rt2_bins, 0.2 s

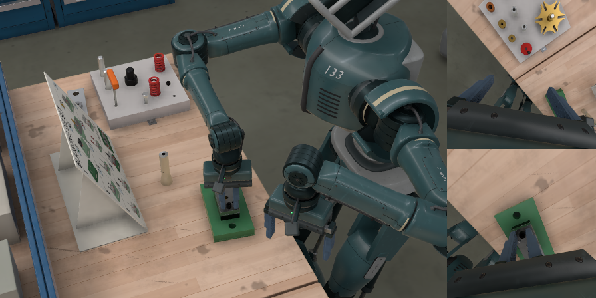R 373 56 73, -2 1 -100, 94 -34 -2, 20. L 338 360 244, -1 -2 -100, 66 -75 1, 110. Base. Camera 769 1204 1343, -24 -70 -67, -94 34 -3

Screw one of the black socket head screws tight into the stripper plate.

0 128 128 128 128 126 129 209 128 128 128 128 128 128 0 128 128 128
